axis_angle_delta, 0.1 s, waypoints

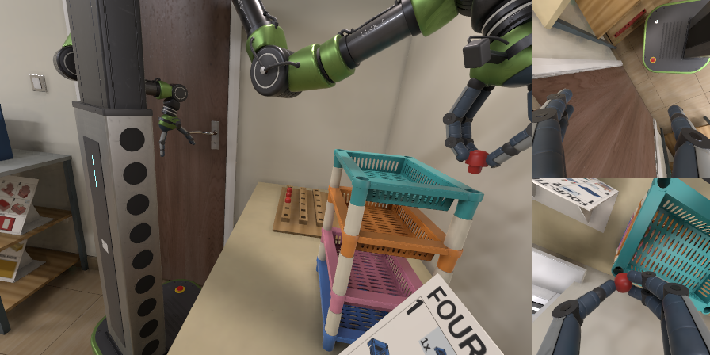R 50 -814 389, 1 2 -100, 46 89 2, 14, tips 0 -15 144, 12 16 146, -12 15 146. L 207 206 192, 29 -3 -96, -95 9 -29, 126, tips 0 75 145, 12 -74 147, -12 -74 147. Base. Camera -393 -796 437, 75 59 -31, 64 -76 8

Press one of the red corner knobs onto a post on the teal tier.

right position: -0.5 -0.7 -1.1; rotation: -0.75 0.20 -0.63 0.6; gripper: 0.0; thumb: 0.0 2.2 -1.0; index: 0.0 -2.2 -1.0; middle: 0.0 -2.0 -0.9
left position: 0.0 0.0 0.0
base: 0.0 0.0 0.1
